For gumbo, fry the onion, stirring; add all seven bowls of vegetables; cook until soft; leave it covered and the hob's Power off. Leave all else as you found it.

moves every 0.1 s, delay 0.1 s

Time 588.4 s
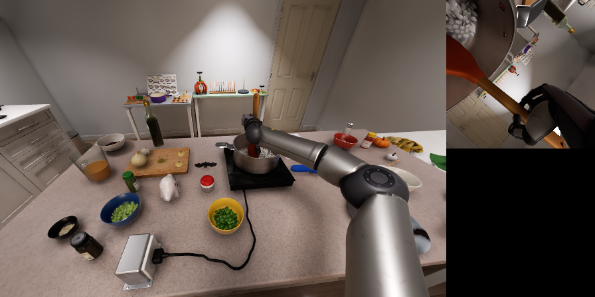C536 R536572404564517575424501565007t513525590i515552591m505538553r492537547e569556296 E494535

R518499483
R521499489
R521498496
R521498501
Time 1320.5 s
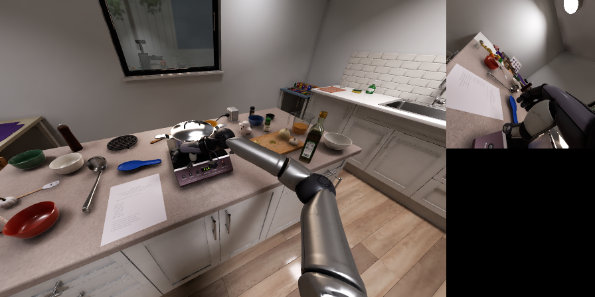C536 R460594358457590506411457513043t513511604i518568605m503568605r489568602e560580314 E476535

hold
hold
hold
hold
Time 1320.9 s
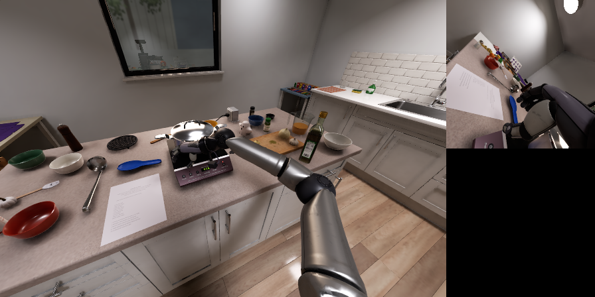C536 R460594358457590506411457513043t513511604i518568605m503568605r489568602e560580314 E476535

hold
hold
hold
hold
hold
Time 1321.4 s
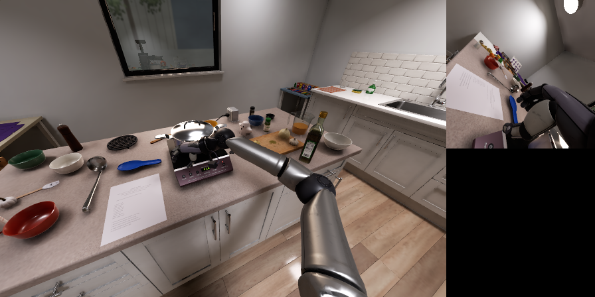C536 R460594358457590506411456513043t513511604i518568605m503568605r489568602e560580314 E476535

hold
hold
hold
hold
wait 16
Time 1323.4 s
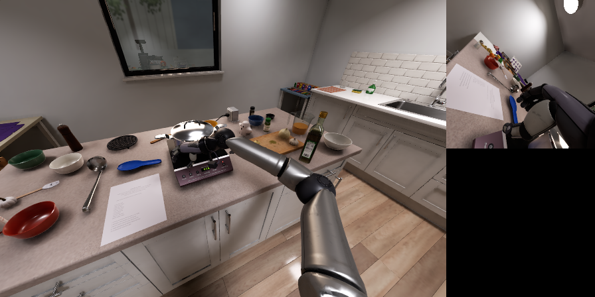C536 R460594358457590506411457513043t513511604i518568605m503568605r489568602e560580314 E476535

hold
hold
hold
hold
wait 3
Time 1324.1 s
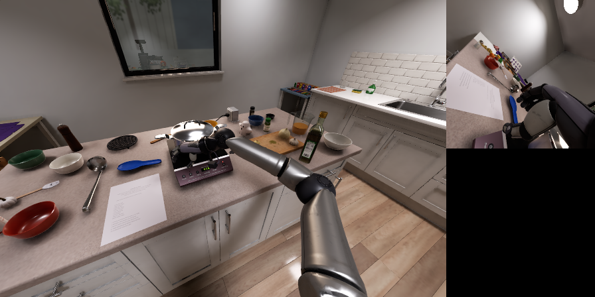C536 R460594358457590506411457513043t513511604i518568605m503568605r489568602e560580314 E476535

hold
hold
hold
hold
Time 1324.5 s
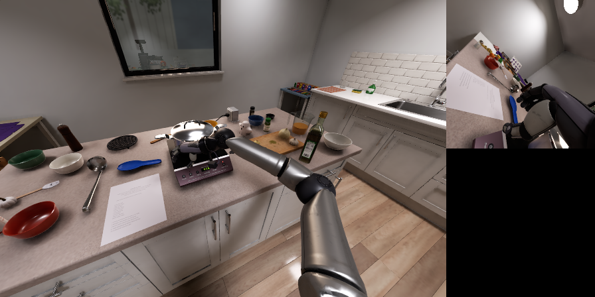C536 R460594358457590506411457513043t513511604i518568605m503568605r489568602e560580314 E476535

hold
hold
hold
hold
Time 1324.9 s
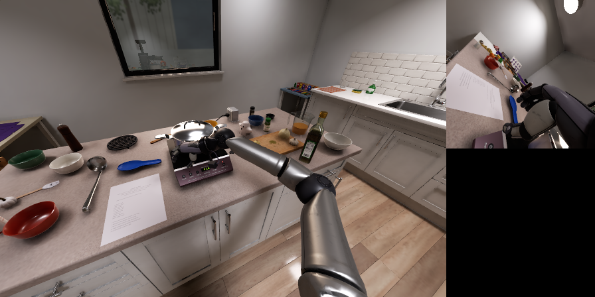C536 R460594358457590506411456513043t513511604i518568605m503568605r489568602e560580314 E476535

hold
hold
hold
hold
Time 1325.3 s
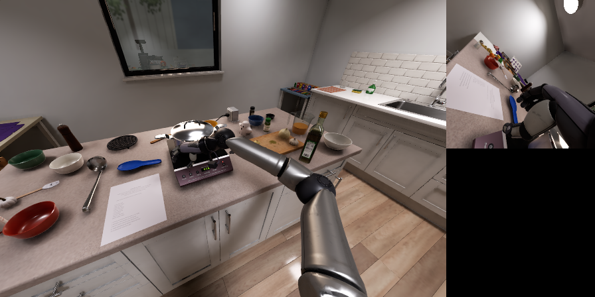C536 R460594358457590506411456513043t513511604i518568605m503568605r489568602e560580314 E476535

hold
hold
hold
hold
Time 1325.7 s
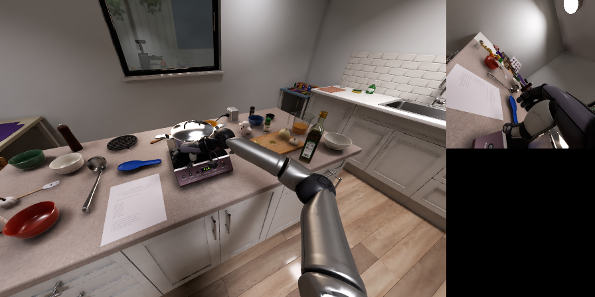C536 R460594358457590506411456513043t513511604i518568605m503568605r489568602e560580314 E476535

hold
hold
hold
hold
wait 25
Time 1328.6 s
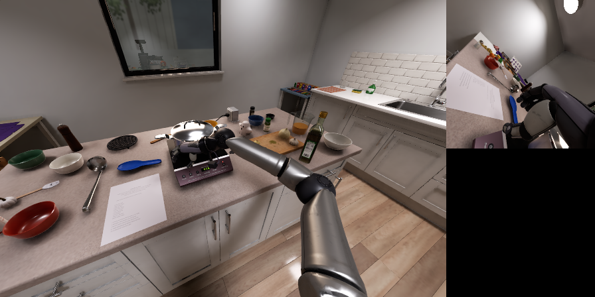C536 R460594358457590506411456513043t513511604i518568605m503568605r489568602e560580314 E476535

hold
hold
hold
hold
hold
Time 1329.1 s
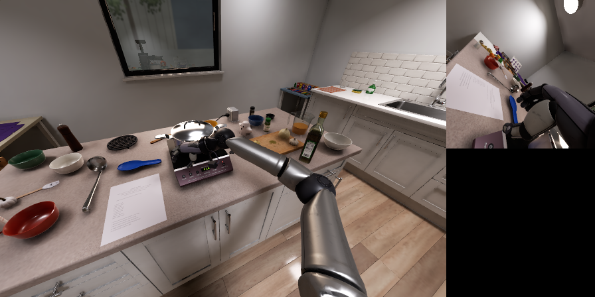C536 R460594358457590506411457513043t513511604i518568605m503568605r489568602e560580314 E476535

hold
hold
hold
hold
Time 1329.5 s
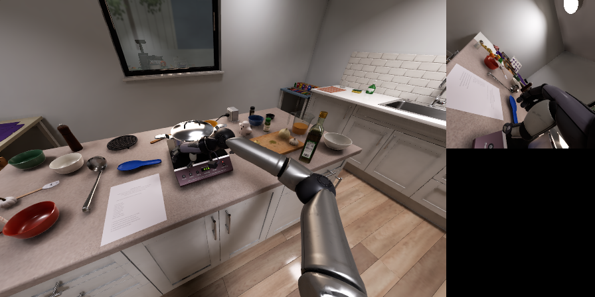C536 R460594358457590506411457513043t513511604i518568605m503568605r489568602e560580314 E476535

hold
hold
hold
hold
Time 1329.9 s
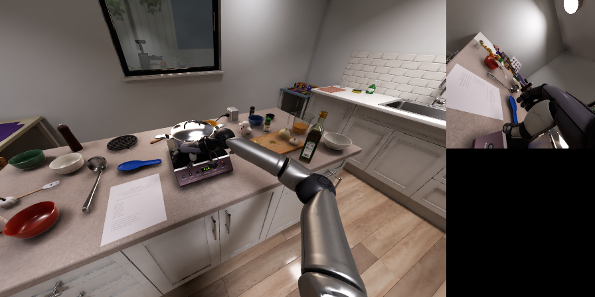C536 R460594358457590506411457513043t513511604i518568605m503568605r489568602e560580314 E476535

hold
hold
hold
hold
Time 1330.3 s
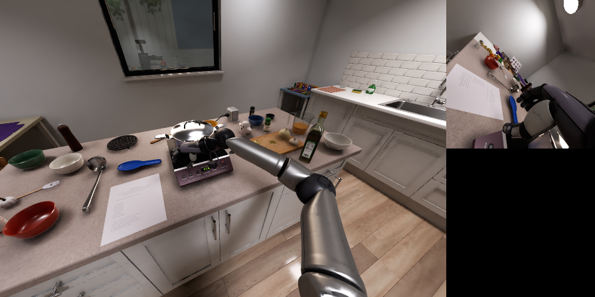C536 R460594358457590506411457513043t513511604i518568605m503568605r489568602e560580314 E476535

hold
hold
hold
hold
hold
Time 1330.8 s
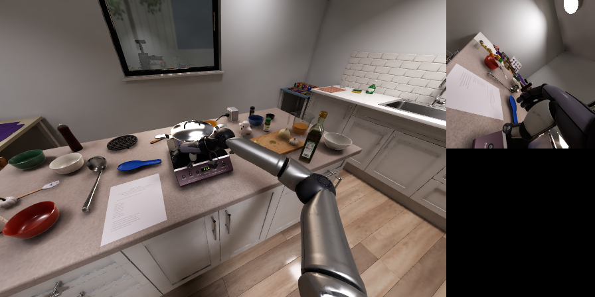C536 R460594358457590506411457513043t513511604i518568605m503568605r489568602e560580314 E476535

hold
hold
hold
hold
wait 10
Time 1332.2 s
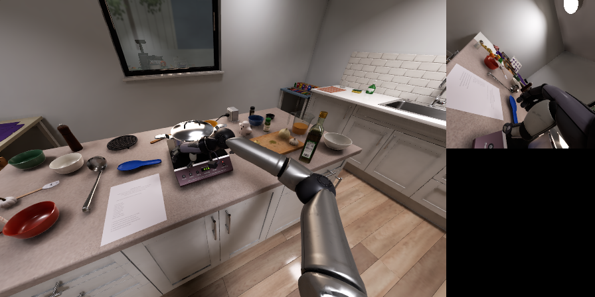C536 R460594358457590506411456513043t513511604i518568605m503568605r489568602e560580314 E476535

hold
hold
hold
hold
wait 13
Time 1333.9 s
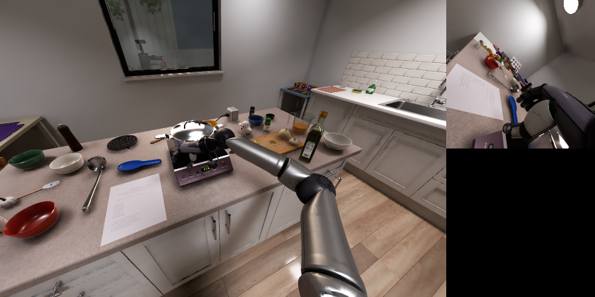C536 R460594358457590506411457513043t513511604i518568605m503568605r489568602e560580314 E476535

hold
hold
hold
hold
hold
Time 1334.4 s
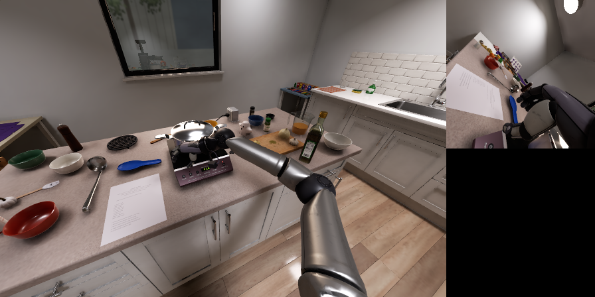C536 R460594358457590506411456513043t513511604i518568605m503568605r489568602e560580314 E476535

hold
hold
hold
hold
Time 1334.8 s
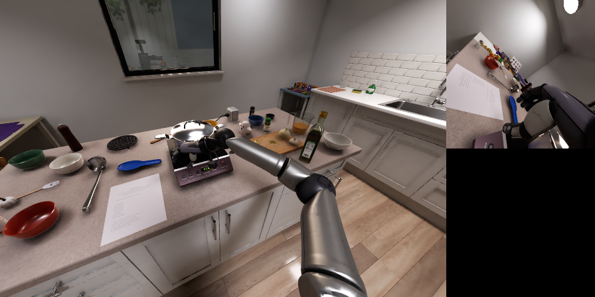C536 R460594358457590506411456513043t513511604i518568605m503568605r489568602e560580314 E476535

hold
hold
hold
hold
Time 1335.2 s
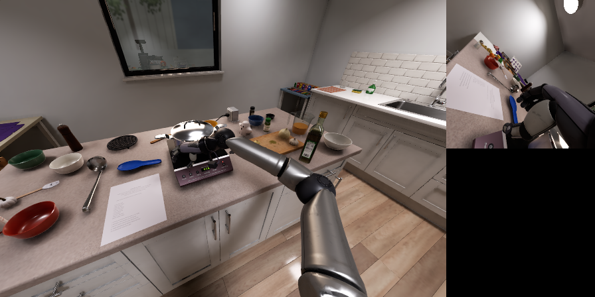C536 R460594358457590506411457513043t513511604i518568605m503568605r489568602e560580314 E476535

hold
hold
hold
hold
